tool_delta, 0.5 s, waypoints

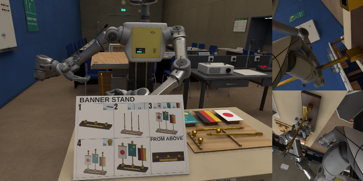R -299 216 1041, 94 -33 -9, 34 93 16, 104, tips 9 -10 133, 25 112 135, 7 113 135, -11 113 131. L -176 376 965, -94 22 -26, 28 9 -96, 0, tips 18 -39 122, 19 -62 123, 7 -48 68, -11 -47 60. Base. Camera 509, 1 31 95, 100 -2 0

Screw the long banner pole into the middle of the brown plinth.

R501500500500500499500 L500500500500500500511t499508500i499491500m500501511r500504510 B500500500
